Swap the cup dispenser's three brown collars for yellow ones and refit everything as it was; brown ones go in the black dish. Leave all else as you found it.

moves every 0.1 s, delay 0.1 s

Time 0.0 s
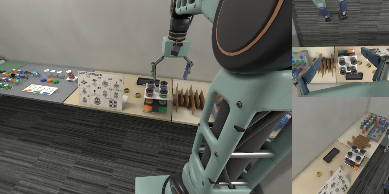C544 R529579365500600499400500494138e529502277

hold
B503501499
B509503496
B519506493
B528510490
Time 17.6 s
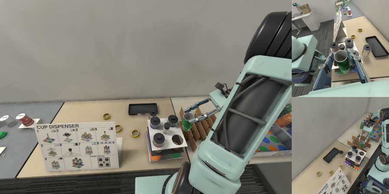C544 R557613338419558488485500599051e561516302

R510514549501500495500
R502519550501501496500
R494522547501501498500
R486526542
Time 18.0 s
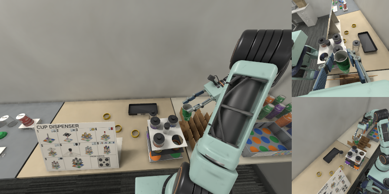C544 R560620359423563487485501599051e564525313

R479529539501501502500e498526527
R473532533501501504500
R470534527500501505500
R469537522499501507500
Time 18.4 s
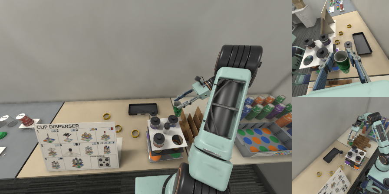C544 R551632374421560487485500599051e564537325

R470540518499501509500
R476539511499501511500
R483538506499502511500
R491533503500502508500
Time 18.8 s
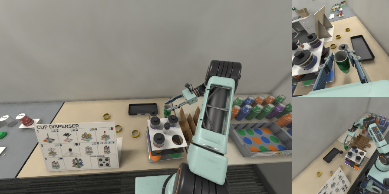C544 R540646381414550486485501599051e566553334

R497526501500501504500
R499519500
R500516499
hold
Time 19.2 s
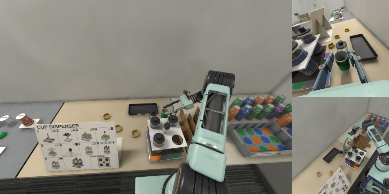C544 R538659382410543487486500599051e570565338

R501503500
hold
hold
R500500500500500500500
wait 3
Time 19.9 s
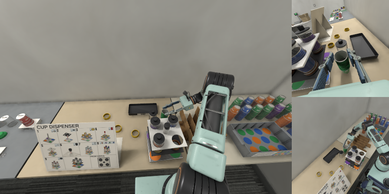C544 R538660381410542488486500599051e570566338

R500500500500500500517
hold
hold
hold
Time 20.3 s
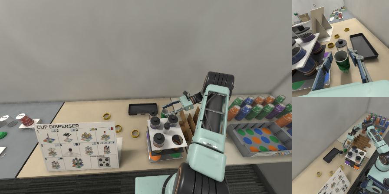C544 R538660381410543488486500599068e570566338

hold
hold
R506492501
R513482501500500500508
R522470500
